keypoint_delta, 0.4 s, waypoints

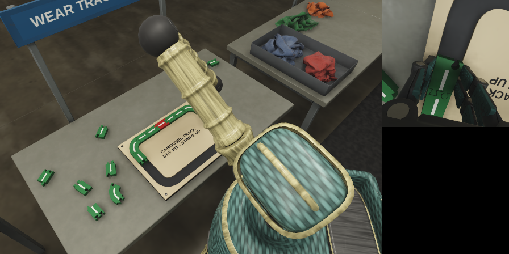R 101 1052 910, 0 100 0, -74 0 -67, 44. Base. Camera 1090, 0 78 63, 100 0 0

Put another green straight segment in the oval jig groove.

R500498500509500509490499492 B500500500
